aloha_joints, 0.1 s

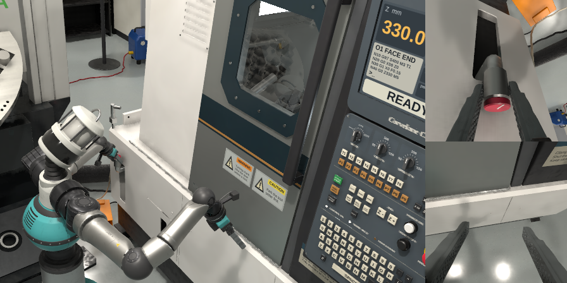R joints 81 90 -57 101 -100 83 25, 418 -478 901, 55 -15 -82, -25 -97 1, 80. L joints 26 36 7 68 21 -63 12, 520 524 616, 54 31 -79, -50 86 0, 37. Torso joints 24. Camera -463 -1318 1965, 57 65 -50, 78 -62 8
[0.456, 0.626, 0.131, 1.182, 0.361, -1.108, 0.216, 0.47, 1.419, 1.565, -0.994, 1.767, -1.754, 1.443, 0.431, 1.00, 0.024]

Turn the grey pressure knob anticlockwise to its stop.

[0.457, 0.620, 0.132, 1.188, 0.343, -1.121, 0.249, 0.59, 1.418, 1.566, -0.994, 1.767, -1.753, 1.442, 0.431, 1.00, 0.024]
